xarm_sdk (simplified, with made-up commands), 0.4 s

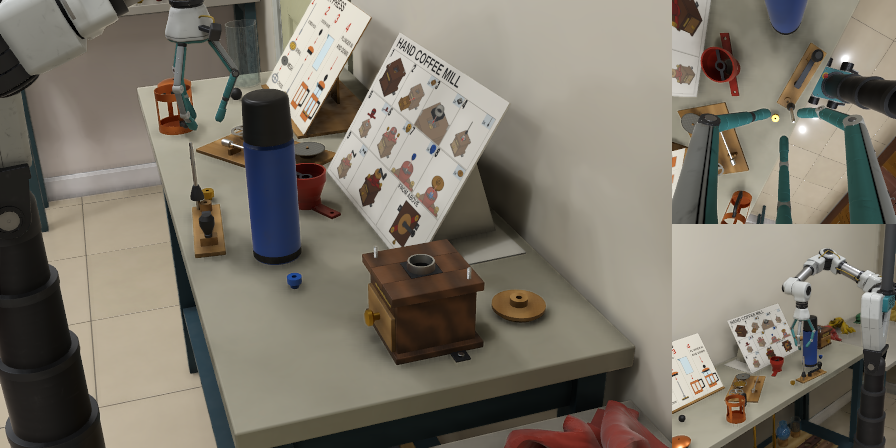R 366 76 193, 1 0 -100, -96 29 -1, 47, tips 0 -30 199, 26 15 199, -26 15 199. Base. Camera -61 -1370 733, 38 80 -46, 89 -45 -4
arm.set_servo_cartesian([365.8, 76.3, 192.5, -179.5, 0.1, -106.8])
arm.set_gripper_position(228)
arm.move_thumb(0.0, -30.0, 198.9)
arm.move_index(25.9, 14.7, 199.1)
arm.move_middle(-25.7, 14.9, 199.0)
base.move(0.0, 0.0, 0.0)

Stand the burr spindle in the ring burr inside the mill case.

arm.set_servo_cartesian([345.9, 87.1, 170.3, -179.9, 0.4, -105.3])
arm.set_gripper_position(226)
arm.move_thumb(0.0, -30.1, 198.9)
arm.move_index(26.0, 14.6, 199.0)
arm.move_middle(-25.9, 14.9, 199.0)
base.move(0.0, -0.1, 0.0)
